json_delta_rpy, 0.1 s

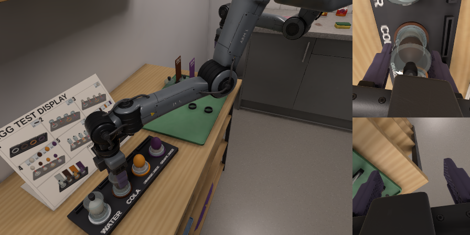R 523 -148 152, 0 0 -100, 0 -100 0, 94. L 112 717 93, 0 0 -100, 99 13 0, 57. Base. Camera -367 797 680, 65 -43 -63, -58 -81 -4

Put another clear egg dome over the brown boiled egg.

{"left": {"position": {"x": 0.1, "y": 0.3, "z": -0.4}, "grip": 0.72}}
